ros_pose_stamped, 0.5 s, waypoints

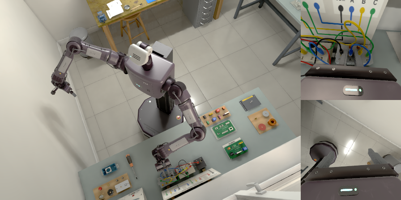R 403 -592 211, 0 0 -100, 0 -100 0, 110. L 525 417 59, 46 66 -59, 82 -57 -1, 19. Base. Camera 585 482 1729, -28 -28 -92, -54 84 -9
right_pose: {position: {x: 0.4028, y: -0.5917, z: 0.2115}, orientation: {x: -1.000, y: 0.000, z: 0.001, w: 0.001}}
right_gripper: {position: 0.1100}
left_pose: {position: {x: 0.5247, y: 0.4168, z: 0.0587}, orientation: {x: -0.791, y: -0.411, z: -0.400, w: 0.212}}
left_gripper: {position: 0.0189}
base: {forward: 0.0000, left: 0.0000, turn_left: 0.000}

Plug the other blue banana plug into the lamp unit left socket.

right_pose: {position: {x: 0.4033, y: -0.5913, z: 0.2114}, orientation: {x: -1.000, y: 0.000, z: 0.001, w: 0.001}}
left_pose: {position: {x: 0.5090, y: 0.3949, z: 0.0737}, orientation: {x: -0.790, y: -0.412, z: -0.401, w: 0.212}}
base: {forward: -0.0003, left: 0.0001, turn_left: 0.000}
